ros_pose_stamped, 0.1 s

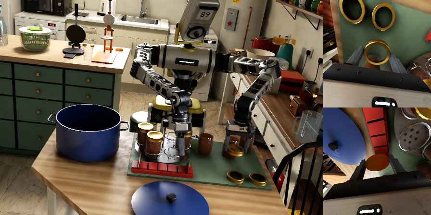R 623 -21 117, 21 14 -97, -98 -2 -22, 65. L 540 221 103, 1 0 -100, 0 -100 0, 72. Base. Camera 1859 -167 817, -92 4 -39, -1 99 12
right_pose: {position: {x: 0.6233, y: -0.0213, z: 0.1165}, orientation: {x: -0.714, y: 0.688, z: -0.027, w: 0.127}}
right_gripper: {position: 0.0645}
left_pose: {position: {x: 0.5397, y: 0.2209, z: 0.1031}, orientation: {x: -1.000, y: -0.001, z: -0.004, w: 0.001}}
left_gripper: {position: 0.0720}
base: {forward: 0.0000, left: 0.0000, turn_left: 0.000}

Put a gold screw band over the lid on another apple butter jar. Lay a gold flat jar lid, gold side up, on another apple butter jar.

right_pose: {position: {x: 0.6223, y: -0.0213, z: 0.1295}, orientation: {x: -0.714, y: 0.688, z: -0.027, w: 0.127}}
right_gripper: {position: 0.0627}
left_pose: {position: {x: 0.5397, y: 0.2209, z: 0.1161}, orientation: {x: -1.000, y: -0.001, z: -0.002, w: 0.001}}
left_gripper: {position: 0.0637}
